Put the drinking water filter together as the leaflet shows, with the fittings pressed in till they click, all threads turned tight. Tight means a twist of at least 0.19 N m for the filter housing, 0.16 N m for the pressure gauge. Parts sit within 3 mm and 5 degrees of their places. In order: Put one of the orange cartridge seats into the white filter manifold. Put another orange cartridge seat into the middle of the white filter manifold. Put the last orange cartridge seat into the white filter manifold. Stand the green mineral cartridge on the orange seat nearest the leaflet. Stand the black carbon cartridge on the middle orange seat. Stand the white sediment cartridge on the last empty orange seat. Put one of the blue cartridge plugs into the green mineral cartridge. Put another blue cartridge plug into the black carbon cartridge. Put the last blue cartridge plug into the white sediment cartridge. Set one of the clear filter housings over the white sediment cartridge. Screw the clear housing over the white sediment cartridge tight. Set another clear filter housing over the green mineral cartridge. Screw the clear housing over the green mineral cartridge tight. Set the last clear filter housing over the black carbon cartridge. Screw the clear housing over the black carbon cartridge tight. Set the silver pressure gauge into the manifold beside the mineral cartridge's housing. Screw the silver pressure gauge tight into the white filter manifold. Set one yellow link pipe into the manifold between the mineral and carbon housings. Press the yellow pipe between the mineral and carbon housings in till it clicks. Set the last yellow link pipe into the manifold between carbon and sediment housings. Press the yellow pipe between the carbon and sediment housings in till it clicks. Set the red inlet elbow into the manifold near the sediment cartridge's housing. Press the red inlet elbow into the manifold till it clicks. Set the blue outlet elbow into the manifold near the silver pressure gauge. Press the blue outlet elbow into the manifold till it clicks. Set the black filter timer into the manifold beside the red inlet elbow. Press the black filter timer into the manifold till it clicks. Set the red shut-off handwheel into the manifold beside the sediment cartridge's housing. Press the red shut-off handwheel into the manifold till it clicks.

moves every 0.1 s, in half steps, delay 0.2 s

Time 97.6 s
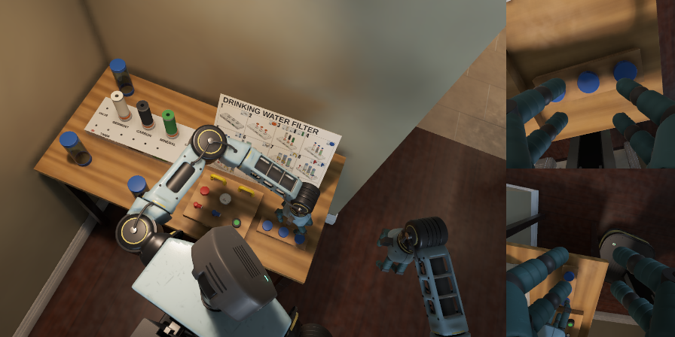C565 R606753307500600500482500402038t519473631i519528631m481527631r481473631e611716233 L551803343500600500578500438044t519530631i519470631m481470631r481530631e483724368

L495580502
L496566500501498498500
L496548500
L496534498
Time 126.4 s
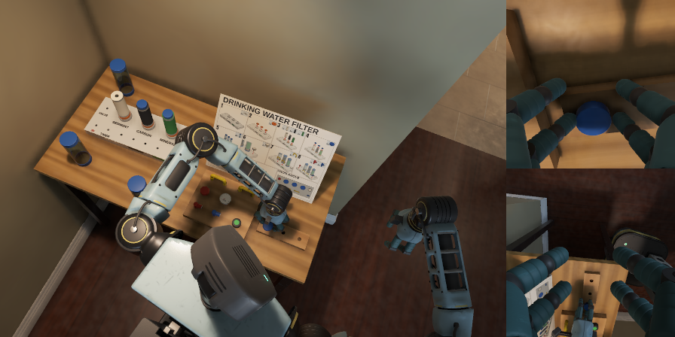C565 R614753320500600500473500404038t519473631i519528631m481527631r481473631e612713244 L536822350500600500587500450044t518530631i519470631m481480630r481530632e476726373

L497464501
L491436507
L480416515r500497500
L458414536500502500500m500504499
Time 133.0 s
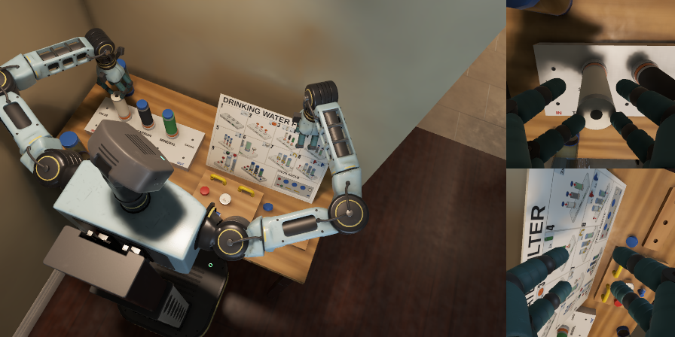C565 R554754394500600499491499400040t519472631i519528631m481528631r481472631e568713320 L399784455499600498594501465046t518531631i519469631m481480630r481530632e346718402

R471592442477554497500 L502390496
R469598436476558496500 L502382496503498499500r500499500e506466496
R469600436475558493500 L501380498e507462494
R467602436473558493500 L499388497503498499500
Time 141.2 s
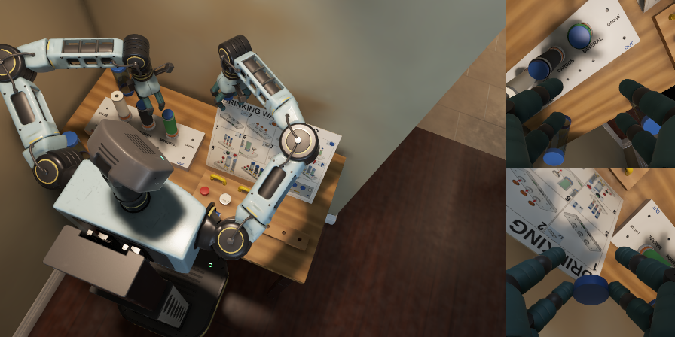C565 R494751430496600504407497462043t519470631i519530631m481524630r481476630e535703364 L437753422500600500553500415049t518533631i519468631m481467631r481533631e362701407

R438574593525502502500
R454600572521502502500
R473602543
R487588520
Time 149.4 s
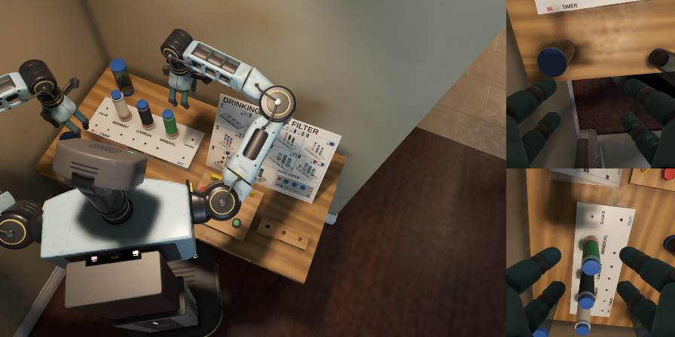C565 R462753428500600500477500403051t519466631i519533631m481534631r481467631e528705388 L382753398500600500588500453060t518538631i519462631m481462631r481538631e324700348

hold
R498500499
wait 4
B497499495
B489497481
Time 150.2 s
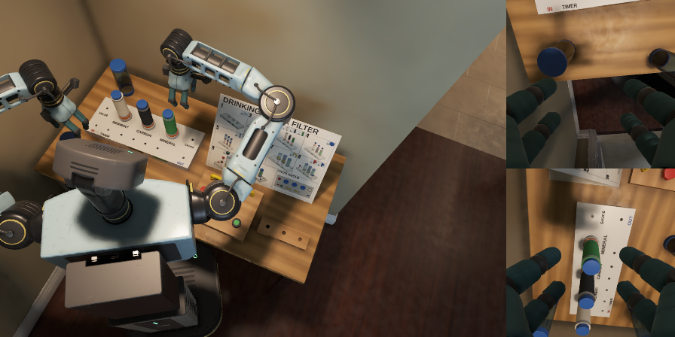C565 R462753428500600500477500403051t519466631i519533631m481534631r481467631e527705389 L382753398500600500588500453060t518538631i519462631m481462631r481538631e324700348

B478494463
B470493449
B467492446
B472493454
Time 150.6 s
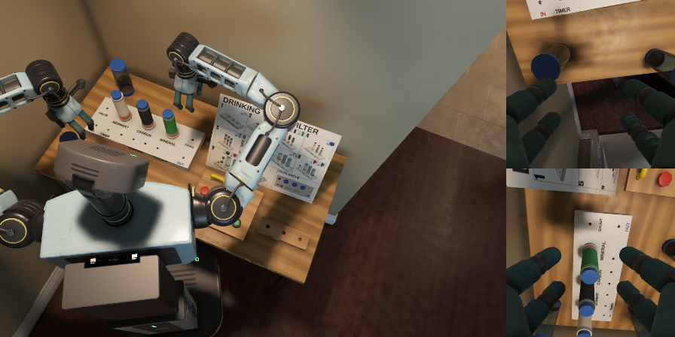C565 R472753421500600500470500405051t519466631i519533631m481534631r481467631e538705372 L390753397501600500585499447060t518538631i519462631m481462631r481538631e331700351

B482495470
hold
hold
hold
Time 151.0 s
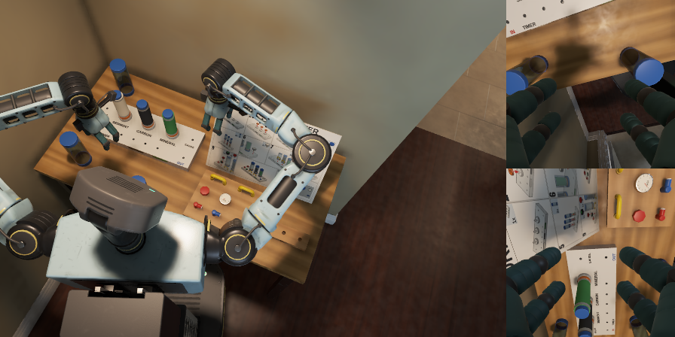C565 R491753405499600501459500409051t519466631i519533631m481534631r481467631e547705355 L407752390500600501578501437060t518538631i519462631m481462631r481538631e339701353

hold
hold
hold
hold
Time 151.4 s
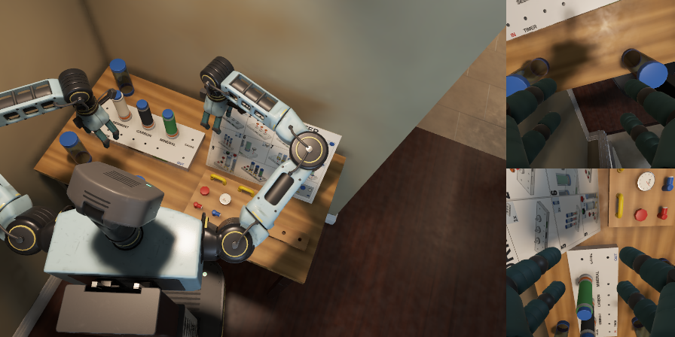C565 R489753407500600500459500409051t519466631i519533631m481534631r481467631e547705355 L405753392500600500578500438060t518538631i519462631m481462631r481538631e339700353

hold
L487508505500486500500
L473514508500470500500
L451526514500446500500
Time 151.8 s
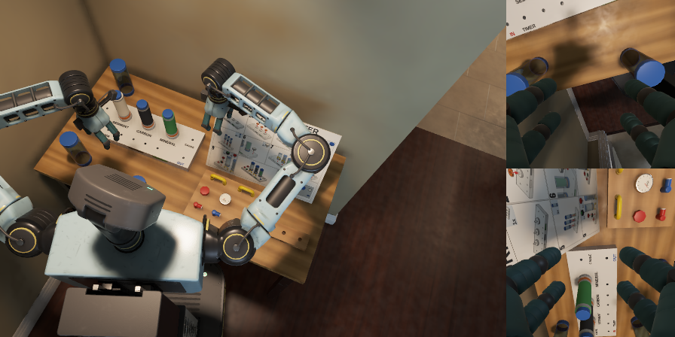C565 R489753407500600500459500409051t519466631i519533631m481534631r481467631e547705355 L405753392500600500579500439060t518538631i519462631m481462631r481538631e339701353

L430538520500426500500
L417546525500410500500
L411550529500404500500e465530470
L411550529500402500500e468528469
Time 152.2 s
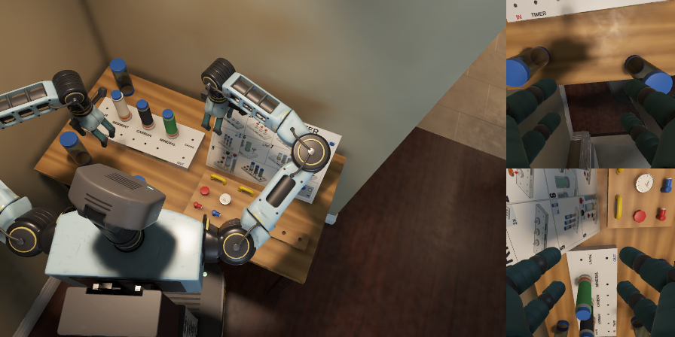C565 R489753406499600500459500409051t519466631i519533631m481534631r481467631e547705355 L397757395500600500593500464060t518538631i519462631m481462631r481538631e334705350

L410550531501400503500e471526470
L409550529501400503500e474528474
L409550529501400503500e479528478
L409550529499402502500e482526481
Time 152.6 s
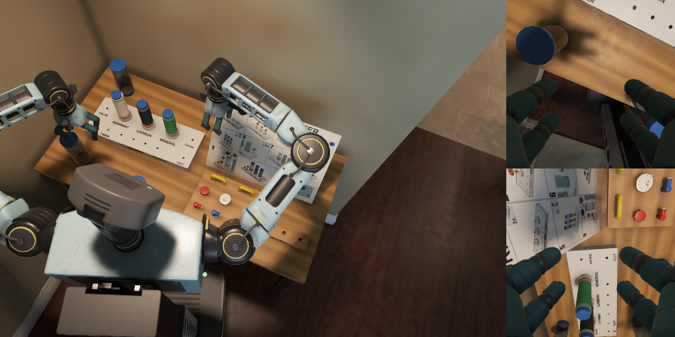C565 R489753406499600500459500409051t519466631i519533631m481534631r481467631e547705355 L381767401501600500597499525060t518538631i519462631m481462631r481538631e328710344

L414550528499406502500
L434550522501426503500
L457546514502450501500e493526497
L478532506502474501500e496522500
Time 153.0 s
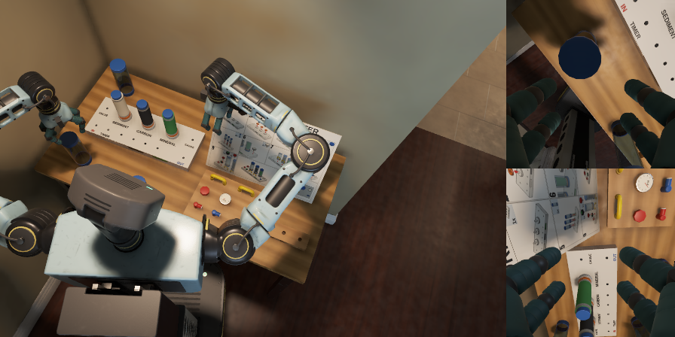C565 R489753406500600500459500409051t519466631i519533631m481534631r481467631e547705355 L368774405501600499575500567060t518538631i519462631m481462631r481538631e326714341

L490516502502488501500
hold
hold
hold
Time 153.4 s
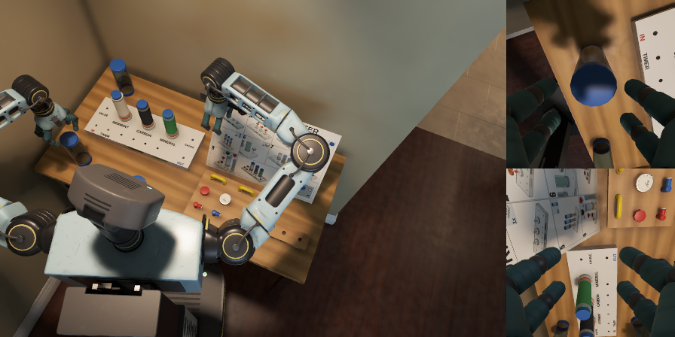C565 R489753406500600500459500409051t519466631i519533631m481534631r481467631e547705355 L364779407500600500562500578060t518538631i519462631m481462631r481538631e325717341

hold
hold
L505510498
L507526499
L509544499
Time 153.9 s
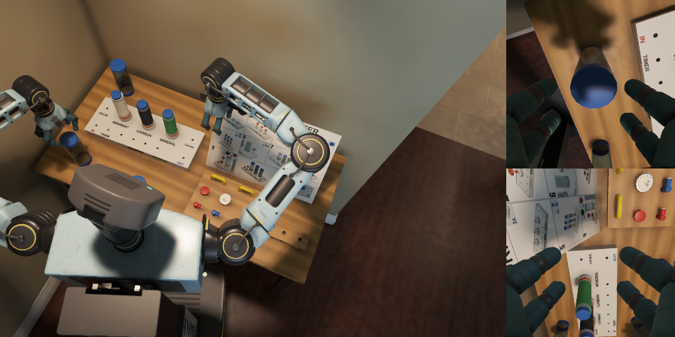C565 R489753406500600500459500409051t519466631i519533631m481534631r481467631e547705355 L364780407500600500562500578060t518538631i519462631m481462631r481538631e325717341

L506554501
L506552501
L503546499
L501528498
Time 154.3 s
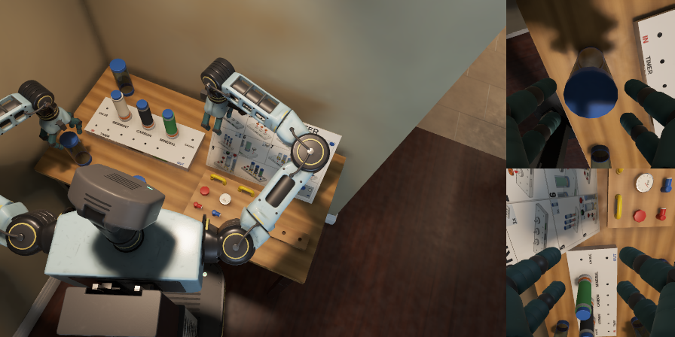C565 R489753407500600500459500409051t519466631i519533631m481534631r481467631e547705355 L365788407500600500562500578060t518538631i519462631m481462631r481538631e325718343

L501514498
hold
L502500496
hold
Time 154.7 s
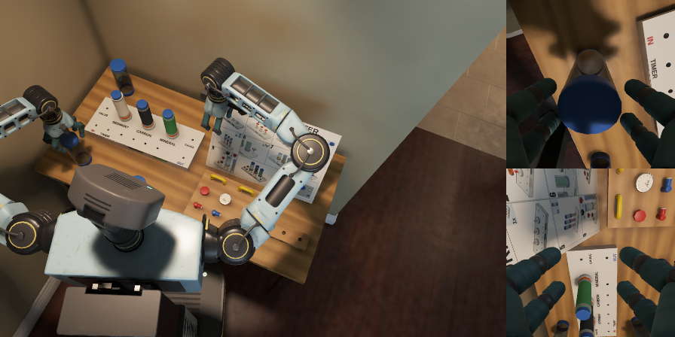C565 R489753406500600500459500409051t519466631i519533631m481534631r481467631e547705355 L365791407500600500563500578060t518538631i519462631m481462631r481538631e326719344

hold
Lt500495500i500505500m500505500r500495500
hold
Lt500495500i500505500m500505500r500495500
Lt500495500i500505500m500505500r500495500
Lt500495500i500505500m500505500r500495500
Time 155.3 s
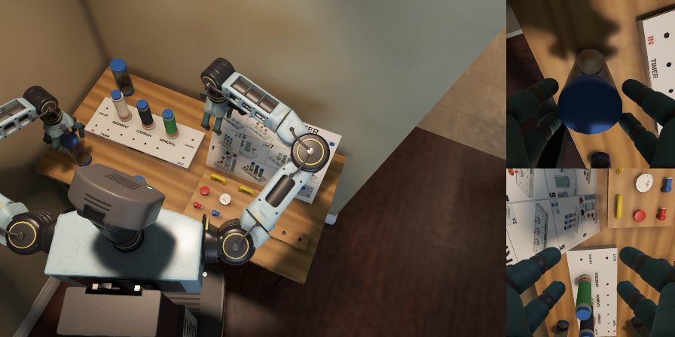C565 R489753406500600500459500409051t519466631i519533631m481534631r481467631e547705355 L365791407500600500563500578052t518534631i519465631m481466631r481534631e326719343

Lt500495500i500505500m500505500r500495500
Lt501500500i500501500m500505500r500495500
Li500499500m500500499r500495500
Lt500495499i500506499m500507498r500494498
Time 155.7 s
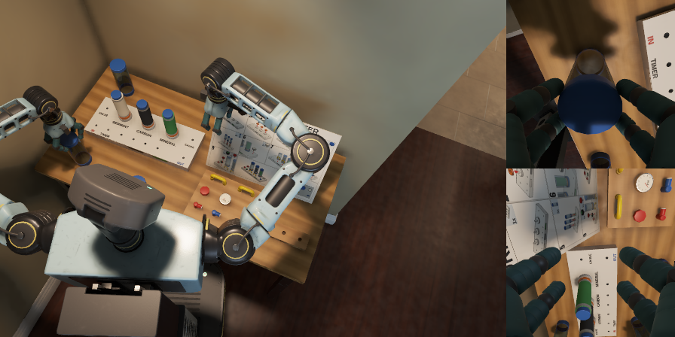C565 R489753406500600500459500409051t519466631i519533631m481534631r481467631e547705355 L365791407500600500563500578045t518530631i519469631m481470631r481529631e326719343

L501496498t500486497i500520496m500519495r500482495
L501478498t500479494i500531490m500532489r500470489
L501454498500498500500t500478493i500533488m500534487r500468487
R502498496 L499422497500494500500
L495396496500484500500
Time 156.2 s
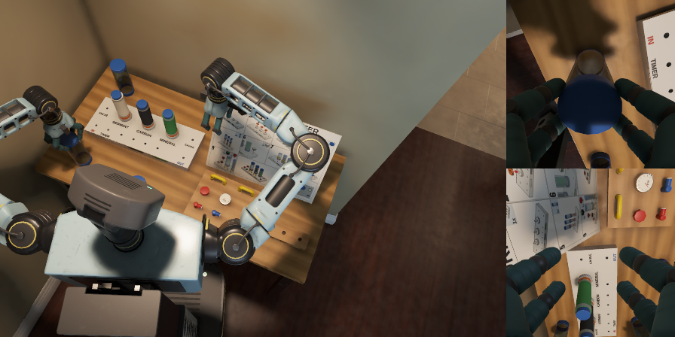C565 R489753407500600500459500409051t519466631i519533631m481534631r481467631e547705355 L365790407500600500562500578040t519528630i519471631m481472631r481526631e325719343

L486374492500468500500e498470484
L479362489499454502500e499464482
L473354486499442502500
L472352484497436501500
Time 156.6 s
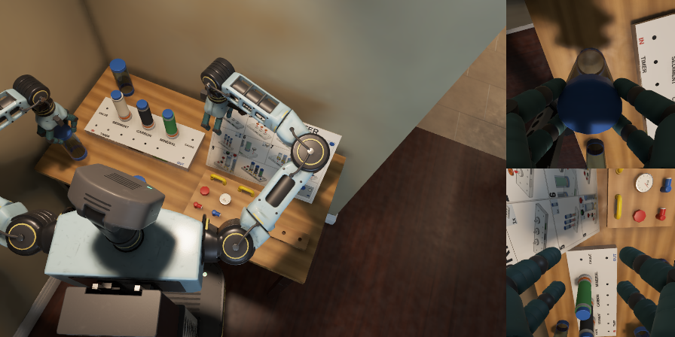C565 R489753406500600500459500409051t519466631i519533631m481534631r481467631e547705355 L364773407500600500554500584040t519527630i519471631m481472631r481526631e325715340

L472352484498436499500
L474362484500438500500
L478398486500448500500
L483438488499462502500
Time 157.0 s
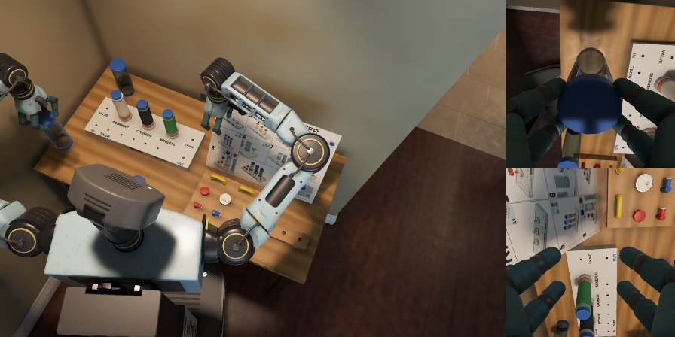C565 R489753406500600500459500409051t519466631i519533631m481534631r481467631e547705355 L359750405500600500522500597040t519527630i519471631m481472631r481526631e325710338

L490472493499476502500
hold
L499496497500496500500
hold
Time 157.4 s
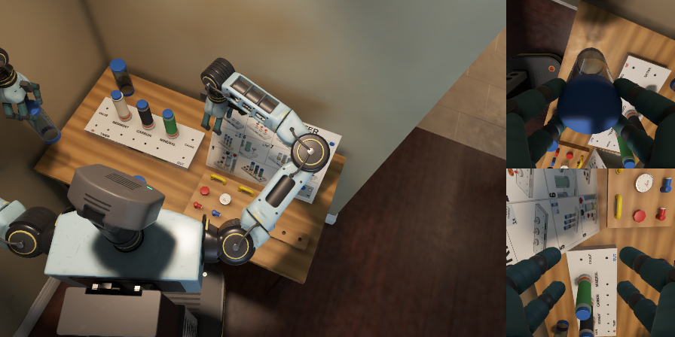C565 R489753406500600500459500409051t519466631i519533631m481534631r481467631e547705355 L356740403500600500501500600040t519527630i519471631m481472631r481526631e325708337

hold
B501500499
B504501491
L503498499 B511503476
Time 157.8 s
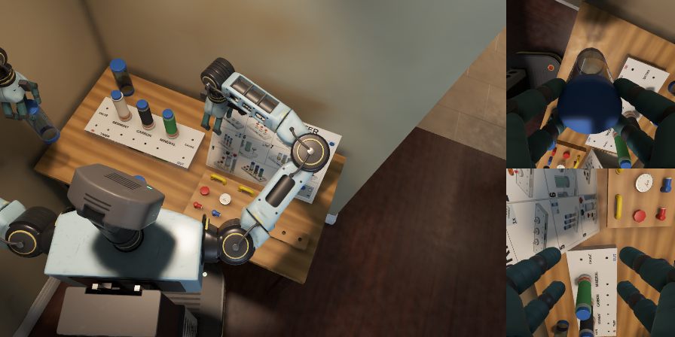C565 R489753406500600500459500409051t519466631i519533631m481534631r481467631e547705355 L356740403500600500501500600040t519527630i519471631m481472631r481526631e325708337

B518505458
B525506444
B529506435
B531506432
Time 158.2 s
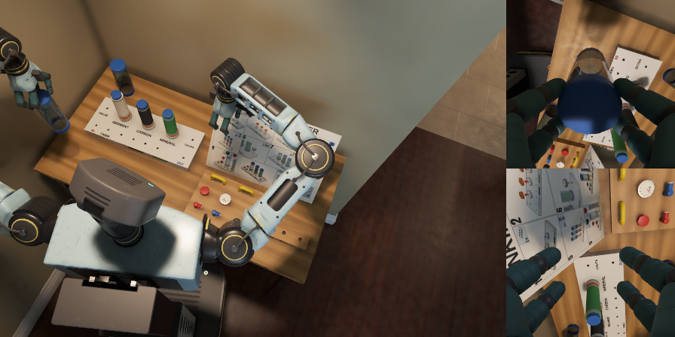C565 R500753407500600500449500414051t519466631i519533631m481534631r481467631e551705351 L367740419500600500512500599040t519527630i519471631m481472631r481526631e330708357

B530506434
B526506441
B521505453
B514503469
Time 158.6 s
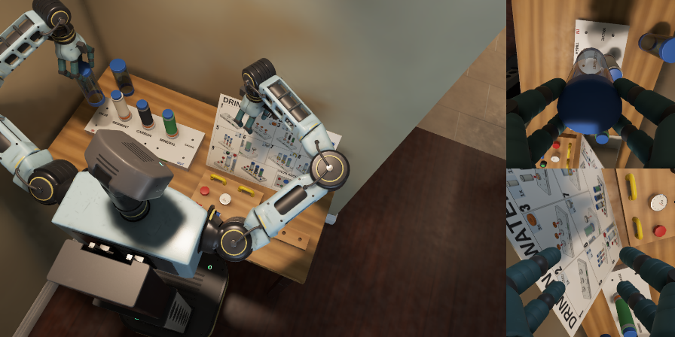C565 R520753408499600500434500425051t519466631i519533631m481534631r481467631e559705341 L392740444500600500530500595040t519527630i519471631m481472631r481526631e342708390

B506501487
hold
hold
hold
